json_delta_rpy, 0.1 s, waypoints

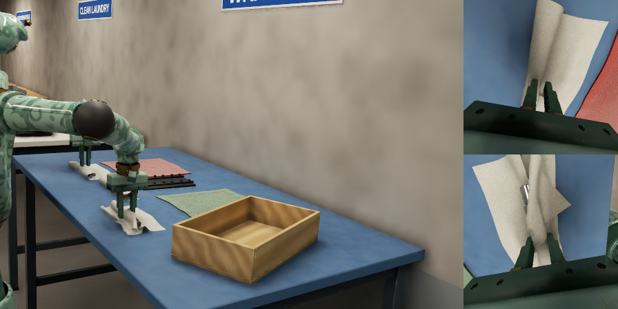R 428 -291 18, -1 0 -100, -100 0 1, 25. L 485 303 38, 1 0 -100, 100 -1 1, 14. Base. Camera -99 -1630 496, 54 82 -20, 84 -54 6

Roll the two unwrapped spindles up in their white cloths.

{"right": {"position": {"x": 0.0, "y": 0.1, "z": 1.3}, "rotation": {"roll": 0.2, "pitch": 0.1, "yaw": -0.1}, "grip": 0.14}, "left": {"position": {"x": -0.2, "y": 0.3, "z": -0.7}, "rotation": {"roll": 0.1, "pitch": 0.3, "yaw": 0.0}}, "base": {"forward": -0.3, "left": -0.3, "turn_left": 0.0}}
